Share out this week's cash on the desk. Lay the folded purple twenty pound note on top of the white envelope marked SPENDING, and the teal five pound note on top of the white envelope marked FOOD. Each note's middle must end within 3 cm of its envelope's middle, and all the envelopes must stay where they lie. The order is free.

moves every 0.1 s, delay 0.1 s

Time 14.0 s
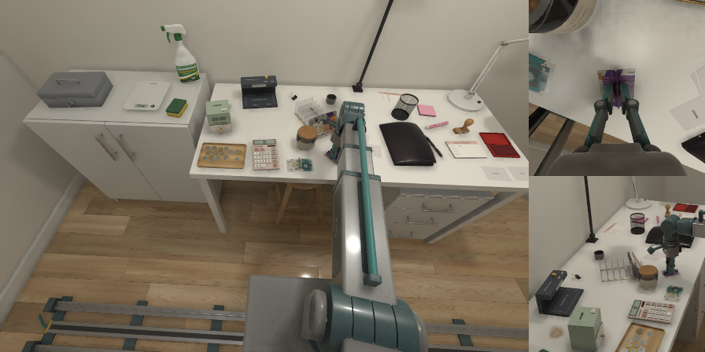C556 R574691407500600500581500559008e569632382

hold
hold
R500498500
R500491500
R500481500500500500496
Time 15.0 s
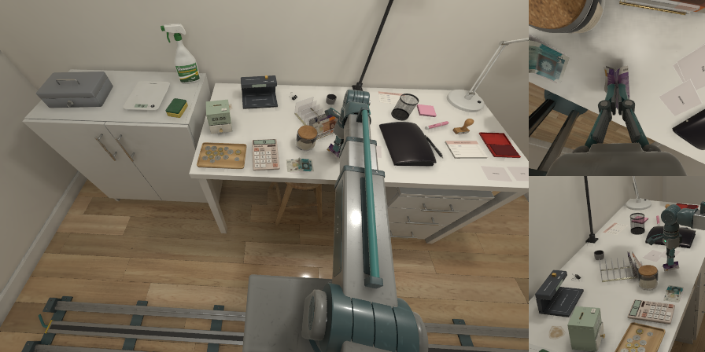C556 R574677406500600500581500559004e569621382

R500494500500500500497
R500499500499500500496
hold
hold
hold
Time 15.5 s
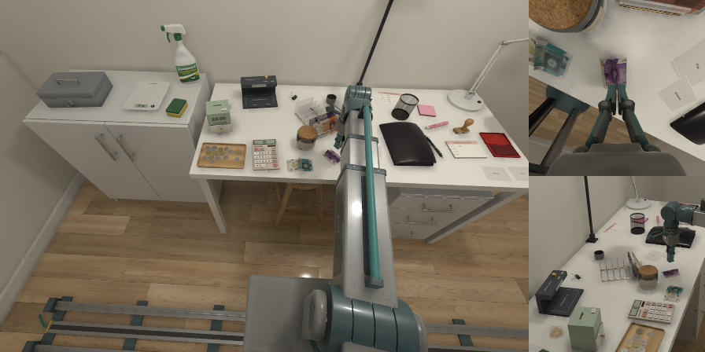C556 R574676406500600500581500559002e569619382

hold
R499509499500501500528
R498519499500502500500
R497533498500503500500
R497540498501503500500
R498536498
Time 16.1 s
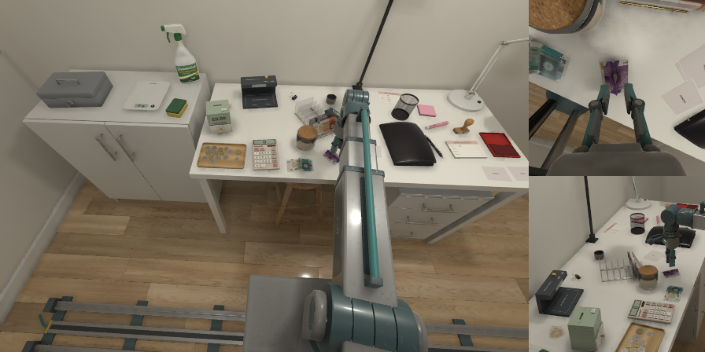C556 R574681406500600500582500557030e569624382

R499525499
hold
hold
R500501500
R500501500499500500490
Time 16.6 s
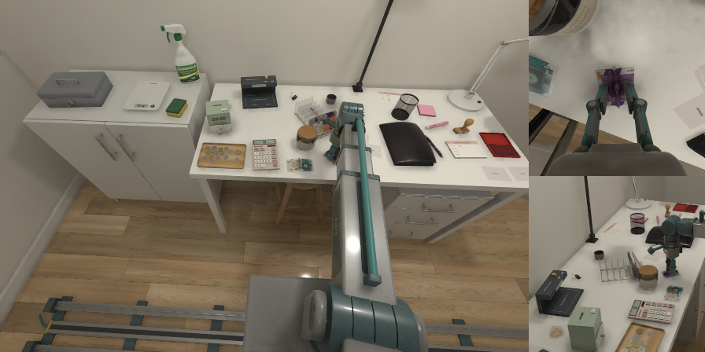C556 R573691406500600500583500556030e568632381

R500501500499500500490
R500501500500500500490
R500501500500500500490
R500501500500500500490
R500501500500500500491
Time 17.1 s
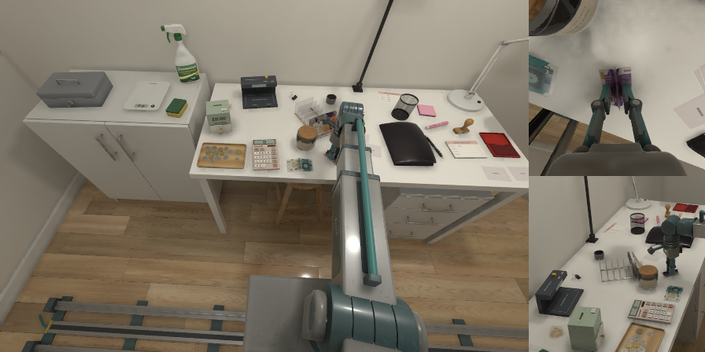C556 R573691406500600500583500556013e568632381

R500501500500500500493
R500501500500500500495
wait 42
R500500500
R500495500
R500488500
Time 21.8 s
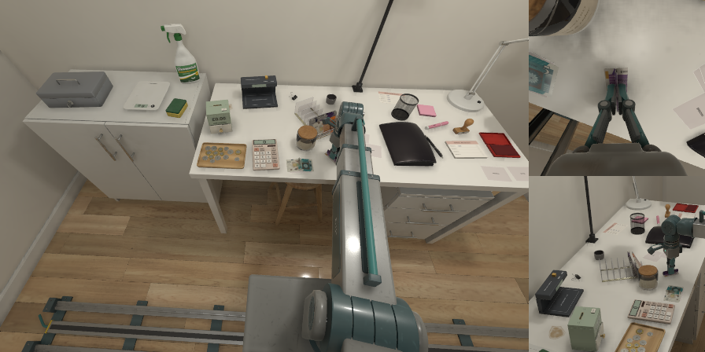C556 R573691406500600500583500556002e568632381

R500477500
R500469500
R500466500
R500468500
R500478500
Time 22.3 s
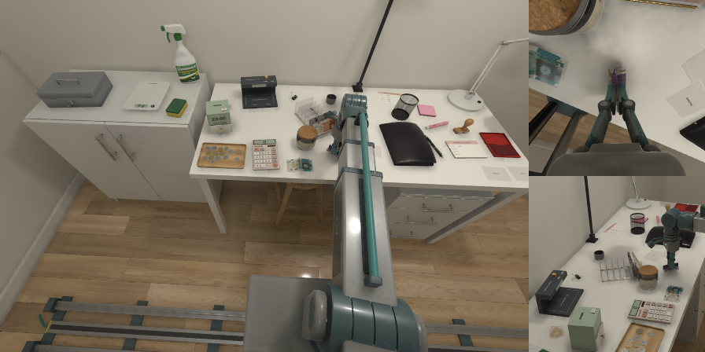C556 R573680406500600500583500556002e568622381

hold
hold
hold
R509501503500504500500
R520501505500509500500
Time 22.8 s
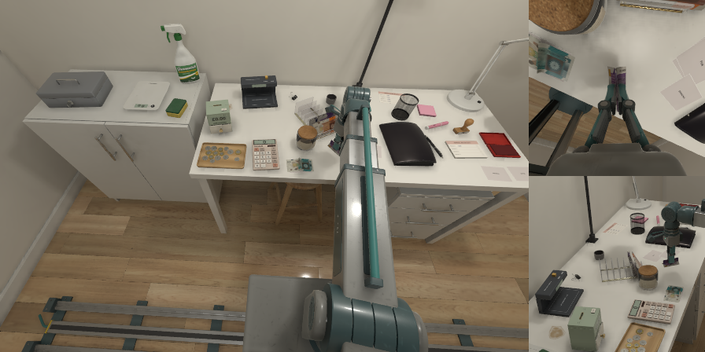C556 R573676406500600500583500556002e569620381

R535502509500515500500
R545502511500520500500
R551502513500523500500
R553502513500524500500
R553502513500523500500
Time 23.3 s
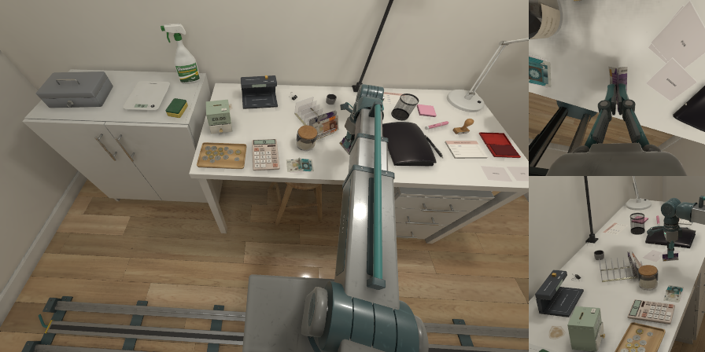C556 R589677410500600500594500533002e584620387

R553503513500523500500
R552507513500523499500
R549513512500523499500
R538522509500519499500
R526529506500514500500
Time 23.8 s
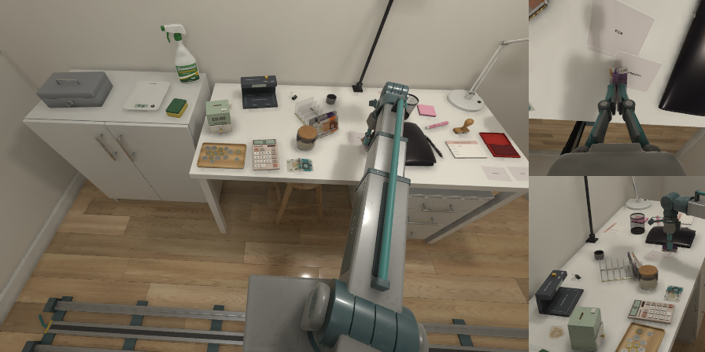C556 R611680415500600500600500500002e603624393

R513528503
R505522502
R501513501
R500506500
hold
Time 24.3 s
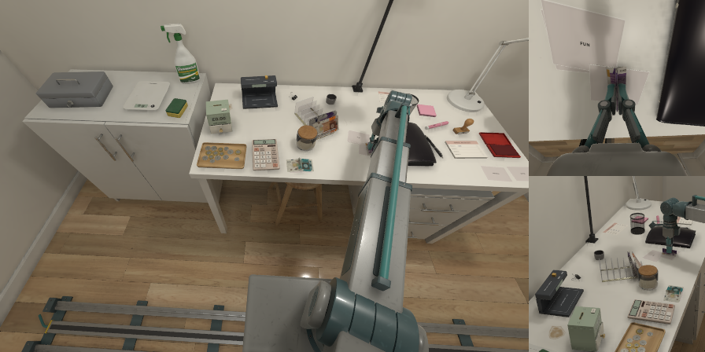C556 R616689416500600500600500491002e606631394

hold
R500500500500500500512
hold
hold
hold
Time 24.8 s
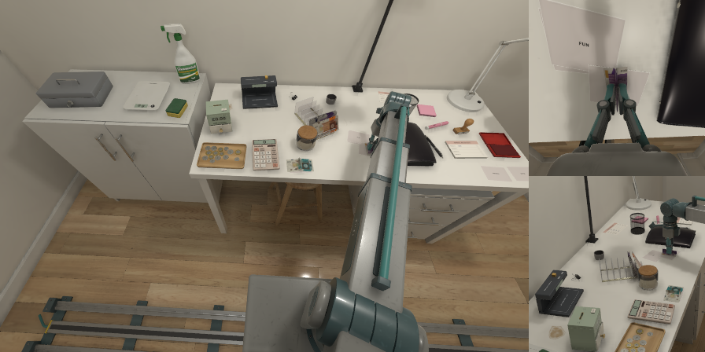C556 R616689416500600500600500491013e606631394

hold
hold
R500499500500500500516
R500493500
R500484499500500500540
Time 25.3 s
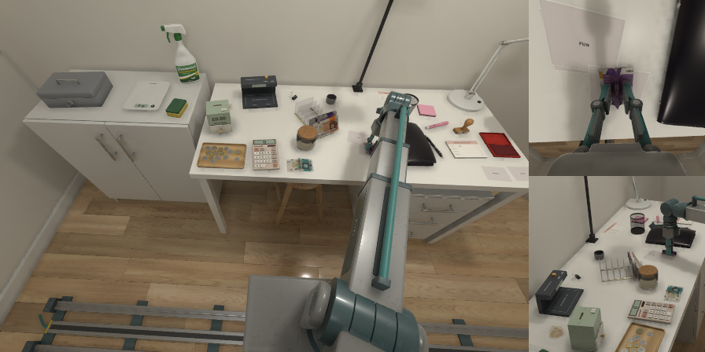C556 R616689416500600500600500491030e606631394

R498466496500500500540
R496451490500500500540
R493447484500500500531
R491452479
R491464479
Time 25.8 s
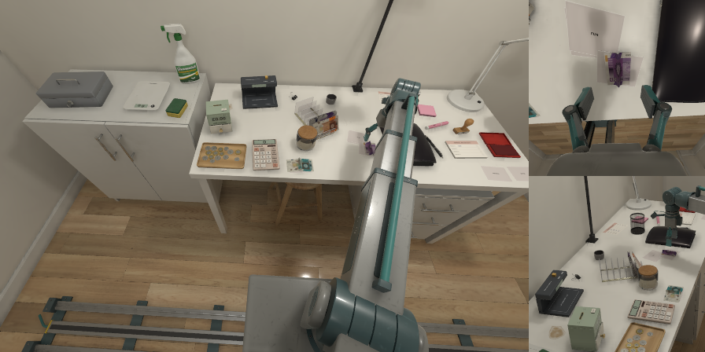C556 R615673413500600500600500491080e605619391

R493475482
R496486488
hold
hold
hold
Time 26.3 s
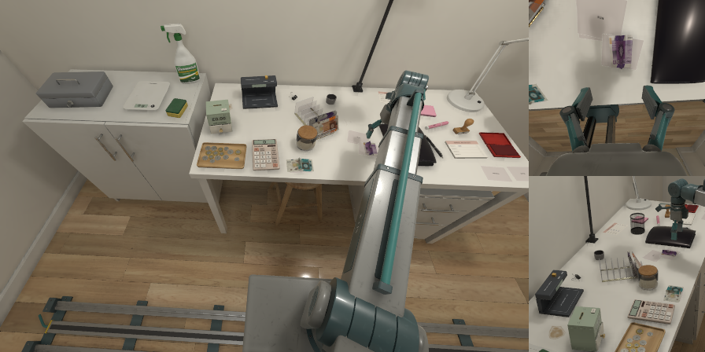C556 R612664407500600500600500491080e602610384

hold
hold
hold
hold
hold
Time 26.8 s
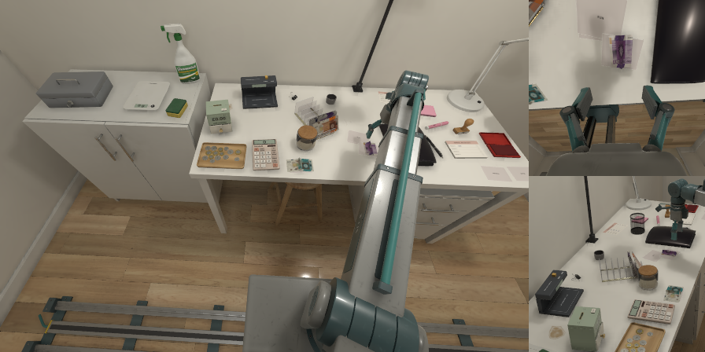C556 R612664407500600500600500491080e602610384

hold
hold
hold
hold
hold
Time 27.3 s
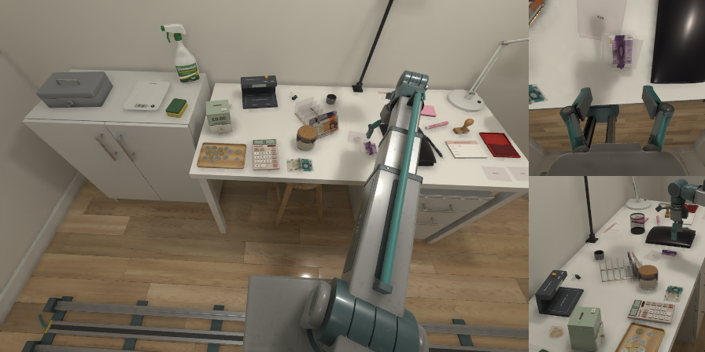C556 R612664407500600500600500491080e602610384

done
